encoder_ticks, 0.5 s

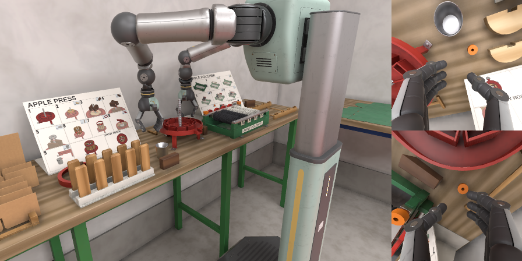R joints 87 0 -115 55 -68 11 105, 608 -21 86, -1 -1 -100, 73 69 -2, 40, tips 0 -29 145, 23 28 146, 0 28 146, -23 27 147. L joints 91 48 -111 98 -69 -2 28, 519 292 109, 0 0 -100, 37 93 0, 40, tips 0 30 145, 23 -28 146, 0 -28 146, -23 -28 146. Torso joints 835. Base. Camera -423 928 499, 67 -66 -34, -70 -71 -1
3035,2044,743,2678,1270,2174,3245,40,0,-29,145,23,28,146,0,28,146,-23,27,147,3082,2591,779,3158,1260,2023,2362,40,0,30,145,23,-28,146,0,-28,146,-23,-28,146,835,0,0,2048

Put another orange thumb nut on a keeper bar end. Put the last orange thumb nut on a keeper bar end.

2998,1979,717,2576,1296,2190,3206,40,0,-29,145,23,27,146,0,28,146,-23,27,146,3008,2668,783,3146,1308,1979,2514,40,0,30,145,23,-28,146,0,-28,146,-23,-28,146,835,0,0,2048
